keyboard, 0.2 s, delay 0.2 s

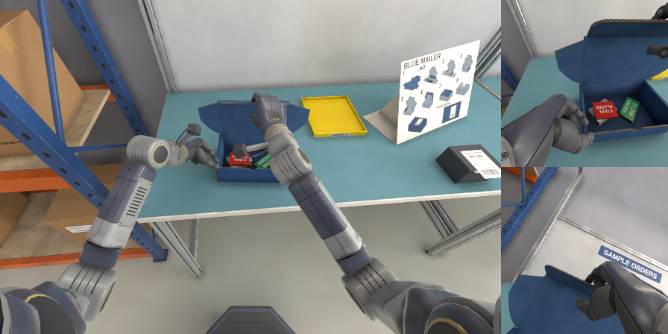R 9 396 516, -30 59 75, 1 -78 62, 11, tips 15 34 124, 14 76 126, 7 43 68, -10 40 60, -22 40 54. L -111 540 445, 58 81 -1, 16 -12 -98, 6, tips 15 -32 125, 15 -61 125, 6 -44 74, -10 -41 66, -21 -39 60. Base. Head 0 52. Camera 1536, 0 78 62, 100 0 0

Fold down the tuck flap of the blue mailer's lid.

R> f14 w1 k5 x5 thumb 1 9 -1 index 0 5 1 ring 0 0 -3 little 0 -1 1 L> z5
